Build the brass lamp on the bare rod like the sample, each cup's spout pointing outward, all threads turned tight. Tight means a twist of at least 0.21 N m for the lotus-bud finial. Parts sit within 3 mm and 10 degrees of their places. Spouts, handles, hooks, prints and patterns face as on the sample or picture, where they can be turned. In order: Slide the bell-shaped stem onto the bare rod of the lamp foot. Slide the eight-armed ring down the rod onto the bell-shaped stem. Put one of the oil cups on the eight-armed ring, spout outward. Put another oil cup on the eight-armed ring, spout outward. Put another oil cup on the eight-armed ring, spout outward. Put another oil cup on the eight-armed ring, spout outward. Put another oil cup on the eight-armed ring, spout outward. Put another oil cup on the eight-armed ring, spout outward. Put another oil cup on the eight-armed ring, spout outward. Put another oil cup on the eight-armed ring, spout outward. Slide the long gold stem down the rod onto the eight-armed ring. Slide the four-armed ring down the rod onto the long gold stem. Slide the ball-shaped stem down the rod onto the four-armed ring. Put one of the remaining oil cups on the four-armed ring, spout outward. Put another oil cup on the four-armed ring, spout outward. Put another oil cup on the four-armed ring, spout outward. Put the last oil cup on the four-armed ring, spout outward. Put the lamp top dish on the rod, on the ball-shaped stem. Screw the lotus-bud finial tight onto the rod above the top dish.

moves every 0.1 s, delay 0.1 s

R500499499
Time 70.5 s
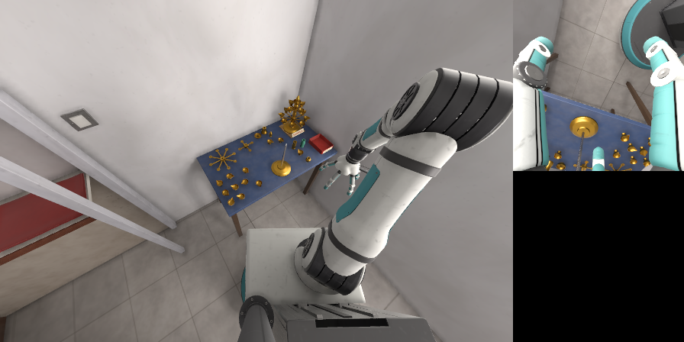C556 R602676361500600500400500499158t500410647i585472647m553573647r447573647l415472647e569536304

R500499499 B501498502
B505493507
B510485513
B515477519
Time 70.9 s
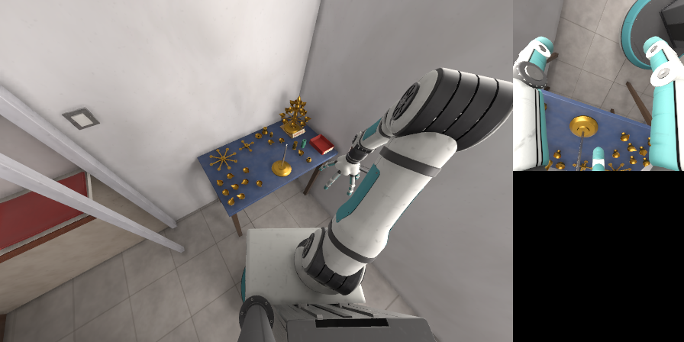C556 R602676361500600500400500499158t500410647i585472647m553573647r447573647l415472647e570536304

B519470526
B523464532
B527459537
B531454541
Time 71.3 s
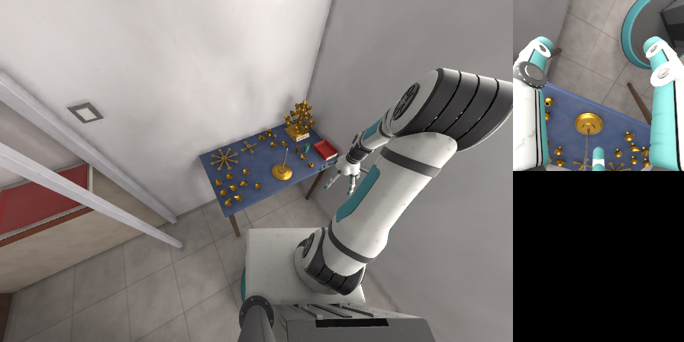C556 R602676361500600500400500499158t500410647i585472647m553573647r447573647l415472647e569536304

B534450544
B536448547
B537446550
B538444551
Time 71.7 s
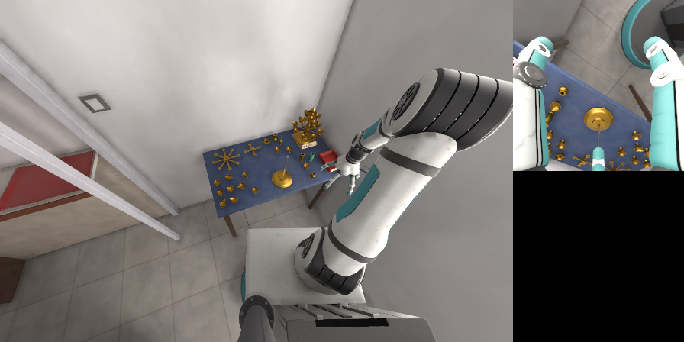C556 R602676361500600500400500499158t500410647i585472647m553573647r447573647l415472647e569536304

B538443551
B538444550
B537446549
B536448547
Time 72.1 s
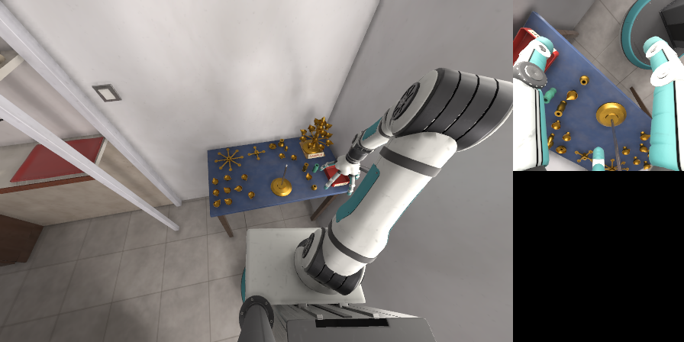C556 R601676361500600500400500499158t500410647i585472647m553573647r447573647l415472647e568536304

B533451544
B530456540
B526461536
B522466530
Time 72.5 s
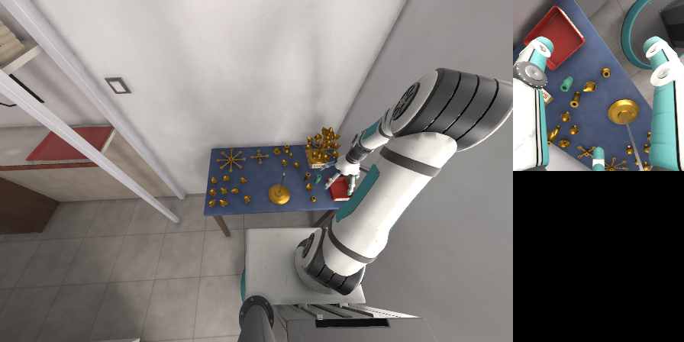C556 R601677361500600500400500499158t500410647i585472647m553573647r447573647l415472647e568536303

B518472524
B513480518
B508487512
B504494506
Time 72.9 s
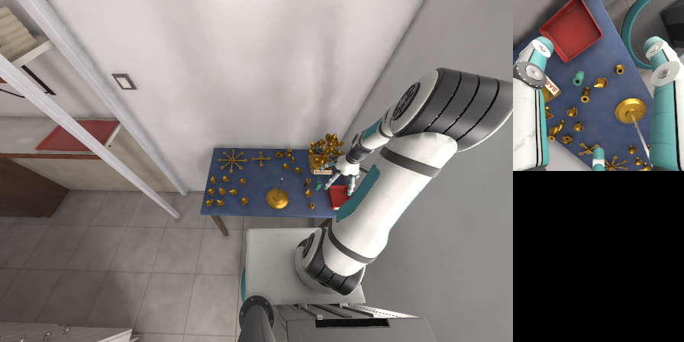C556 R601677360500600500400500499158t500410647i585472647m553573647r447573647l415472647e568536303

hold
hold
hold
hold
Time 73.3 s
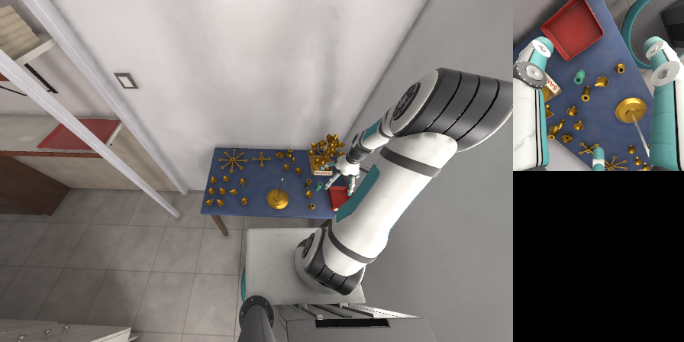C556 R602676361500600500400500499158t500410647i585472647m553573647r447573647l415472647e569536304

hold
R500499499
hold
Re498503496
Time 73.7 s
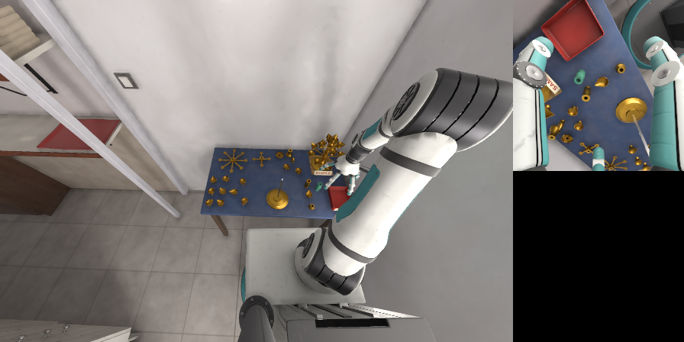C556 R601676361500600500400500499158t500410647i585472647m553573647r447573647l415472647e569536304

Re496506494
R500498499e496507492
Re496507492
Re495509491
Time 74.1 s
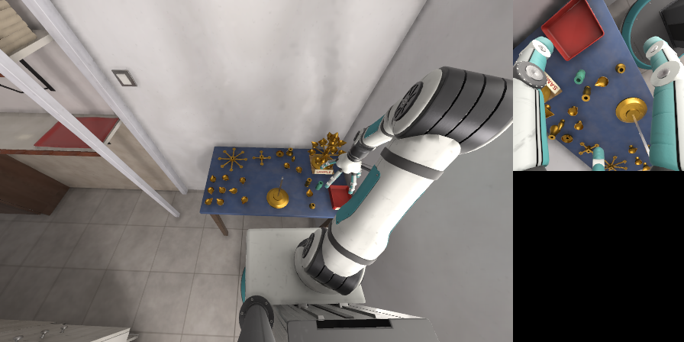C556 R602671361500600500400500499158t500410647i585472647m553573647r447573647l415472647e567534301

Re495510490
Re494511490
Re494512489
Re494514489
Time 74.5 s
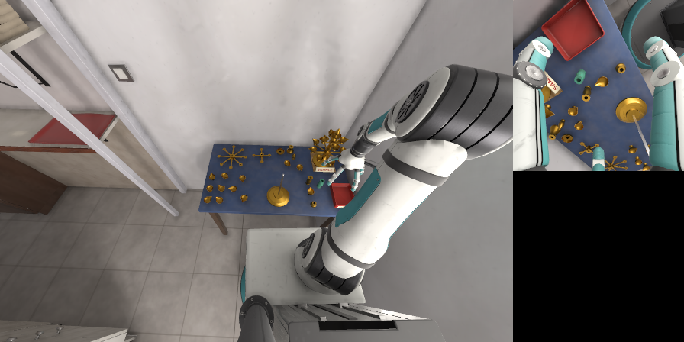C556 R602664361500600500400500499158t500410647i585472647m553573647r447573647l415472647e565531296

Re494514488
Re494515489
Re494515489
Re494515489
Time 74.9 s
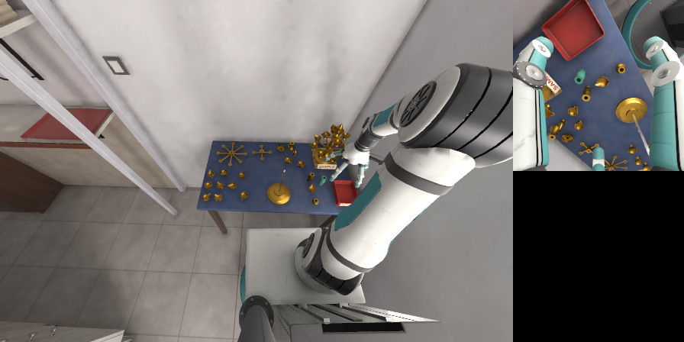C556 R602655361500600500400500499158t500410647i585472647m553573647r447573647l415472647e562529291

Re494516490
Re494516490
Re495516490
Re495516491
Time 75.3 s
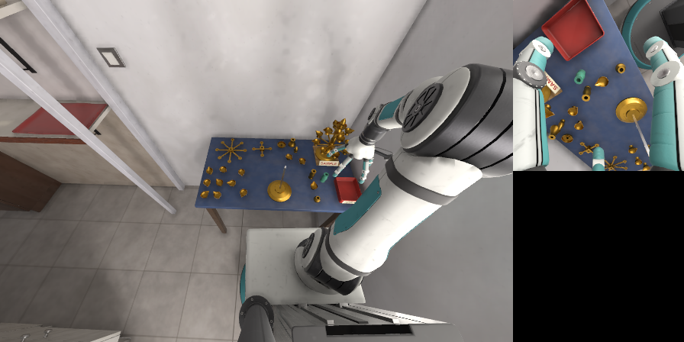C556 R602645361500600500400500499158t500410647i585472647m553573647r447573647l415472647e559527287

Re495517491
Re495517491
R500500499e496515493
Re497511495
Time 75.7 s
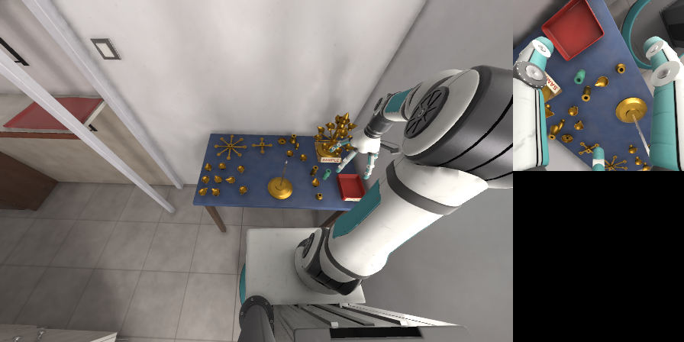C556 R602637361500600500400500499158t500410647i585472647m553573647r447573647l415472647e557526283

Re498508497
Re499507498
hold
hold
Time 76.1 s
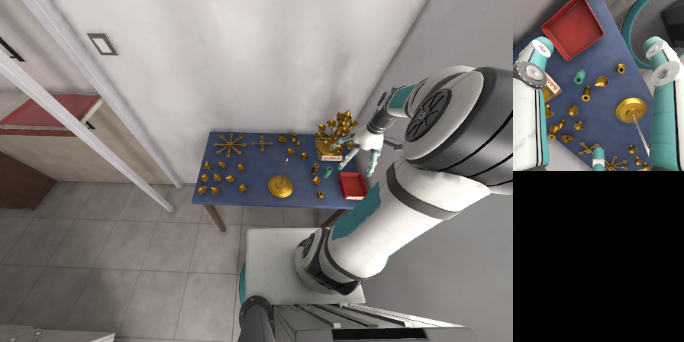C556 R601634361500600500400500499158t500410647i585472647m553573647r447573647l415472647e557525282

hold
hold
R500492499500501500500t500502500i498501500m499499500r501499500l502501500
R500481500501502500500t500505500i495502500m497496500r503496500l505502500
R497470505502503500500t500508500i492503500m495493500r505493500l508503500
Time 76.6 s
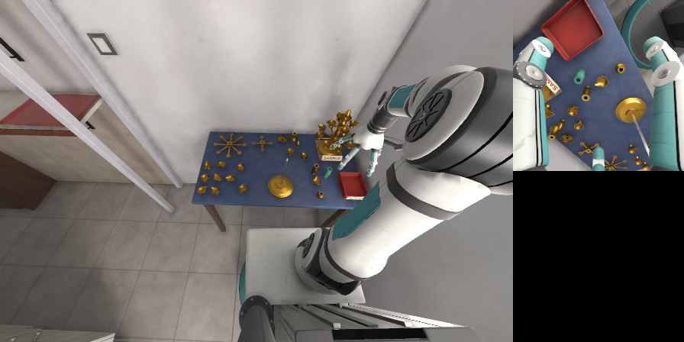C556 R601632361500600500400500500158t500412647i584473647m552572647r448572647l416473647e556525280

R494465511501504501500t500510500i491503500m494492500r506492500l509503500
R491467520501505501500t500510500i491503500m494492500r506492500l509503500
R488472528502505500500t500507500i491503500m494492500r506492500l509503500
R485481533502505500500t500505500i490503500m494492500r506492500l510503500
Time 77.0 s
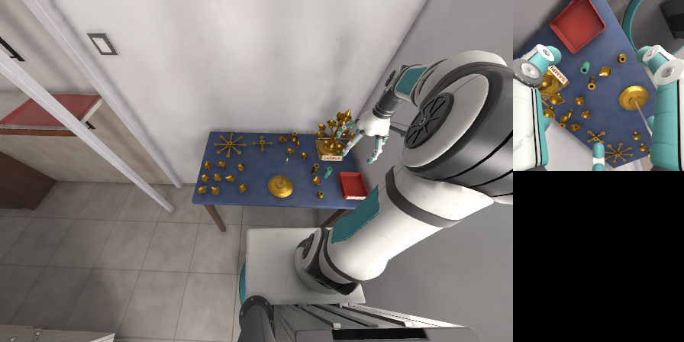C556 R598618368500600502400499506136t500424647i573477647m545562647r455562647l427477647e554525281

R483489536502505501500t500505500i490503500m494491500r506491500l510503500
R482496539502505501500t500506500i490503500m494491500r506491500l510503500
R482501539502504501500t500507500i490503500m494491500r506491500l510503500
R482504538502504501500t500508500i489503500m493491500r507491500l511503500
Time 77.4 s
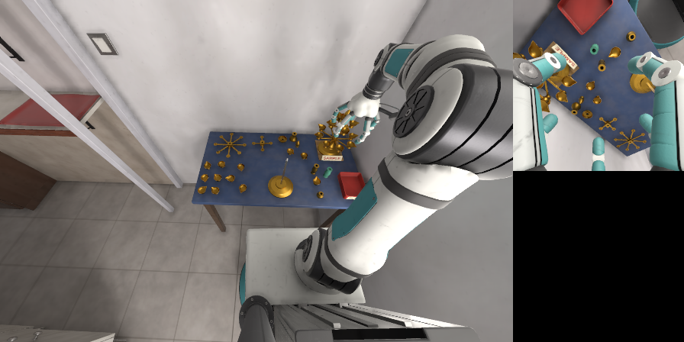C556 R591613385499600505401499514115t500431647i561480647m537551647r463551647l439480647e556528291

R482506538502505501500t500508500i489503500m493491500r507491500l511503500
R482508537502505501500t500509500i489504500m493491500r507491500l511504500
R483509537503505501500t500509500i489504500m493491500r507491500l511504500
R483510537503505501500t500508500i489504500m493491500r507491500l511504500
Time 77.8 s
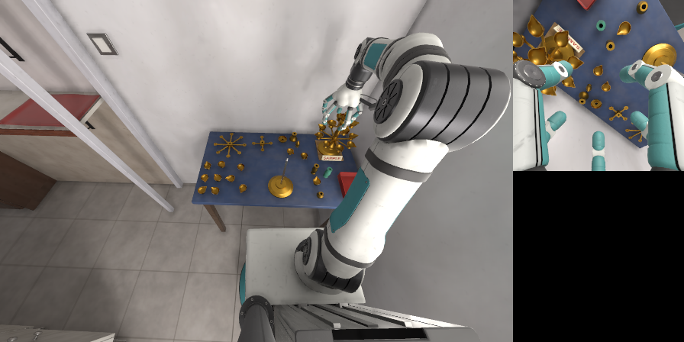C556 R583617402499600507402497521090t500442647i548484647m529541647r471541647l452484647e557533303

R483513536502505501500t500509500i489504500m493490500r507490500l511504500
R484516535502504501500t500510500i489504500m493490500r507490500l511504500
R485518534503504501500t500511500i494502500m497495500r503495500l506502500
R485522533503505501500t500511499i495502499m497496499r503496499l505502499
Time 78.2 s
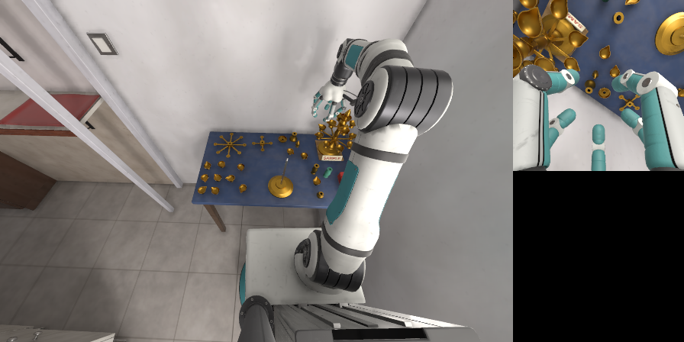C556 R575623418498600510404495528063t500453647i535489647m521529647r479529647l465489647e556541316

R487525531502505501500t500511499
R488528529502505501500t500506500
R489530526502505501500t500505500m499499500r501499500
R491533523503505501500t500502499i496501499m498497499r502497499l504501499
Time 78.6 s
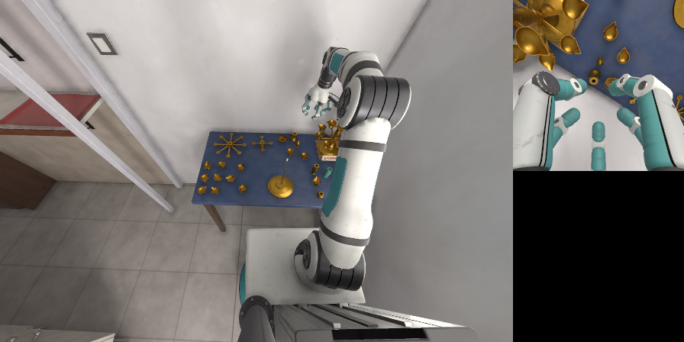C556 R569635432497599512407493535052t500465647i532490646m519527646r481527646l468490646e556551327

R492535521503504501500t500508497i487504496m492489496r508489496l513504496
R493537518502504501500t500501500i499500500m500499500r500499500l501500500
R495539515502505501500t500505499i495501498m497495498r503495498l505501498
R496540513502505501500t500497502i506498502m504505502r496506502l494498502
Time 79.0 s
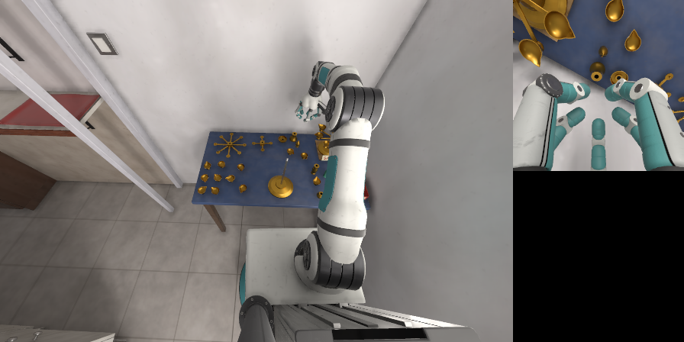C556 R565652442497599515409491541040t500469645i526492645m516522645r484522645l474492645e555562336

R497541511502505502500i505498502l495498502
R498541509503505502500t500497501m503505502r497505502
R499541507503505501500
R499540507502504501500
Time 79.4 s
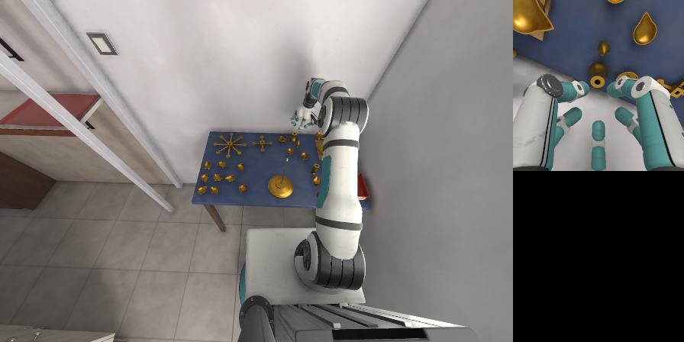C556 R564670447496598518413488548048t500468647i530490647m519525646r481526646l470490647e555572342

R499538507502504501500
R499530505502504501500
R499519503
R500509500
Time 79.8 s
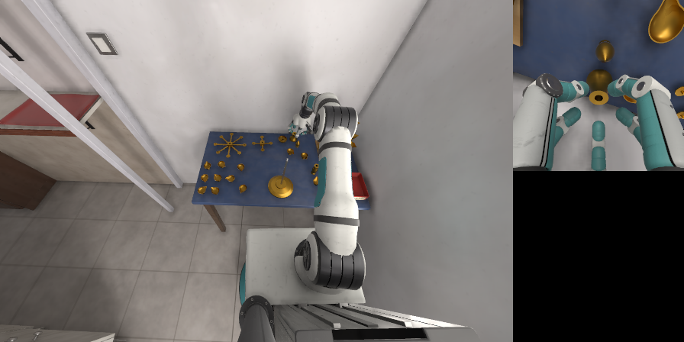C556 R563686450496598520416486552049t500468646i531490647m519526647r481526647l469490647e556581345

hold
hold
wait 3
R500498499
R500498498
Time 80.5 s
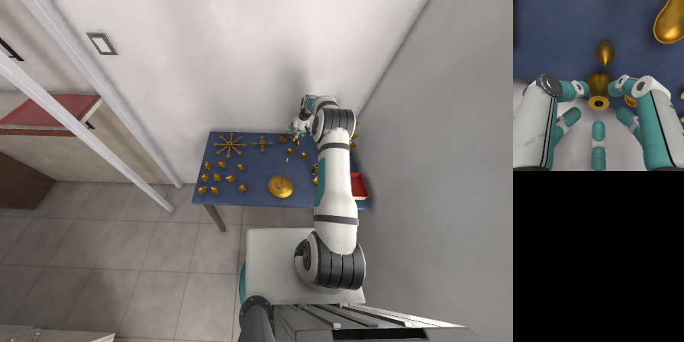C556 R563687450496598520416485552049t500468646i531490647m519526647r481526647l469490647e556581346

R500498498
hold
hold
R500507502499498500500
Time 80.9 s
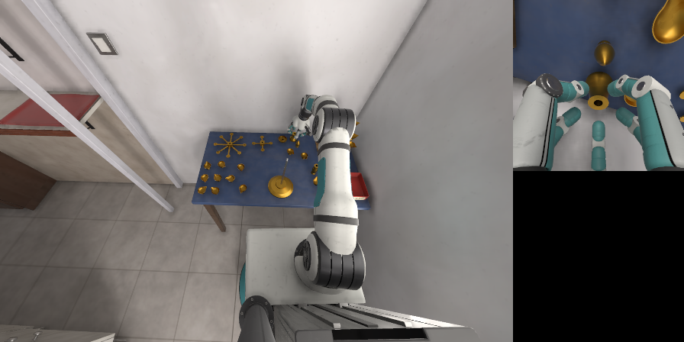C556 R563687450496598521416485552049t500468646i531490647m519526647r481526647l469490647e556581345

R498515505497496499500
R497521506497494498500
R498521507497494498500
R499518504498496499500
